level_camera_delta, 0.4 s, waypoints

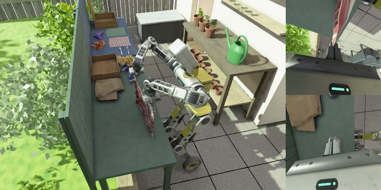R -88 1012 1366, -12 93 35, 95 0 32, 2. L 44 1013 971, 12 93 -36, 95 0 32, 2. Base. Camera 2112, -2 66 75, 100 3 0

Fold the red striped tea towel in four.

R470530490500500500498 L470520490500500500498 B500500499
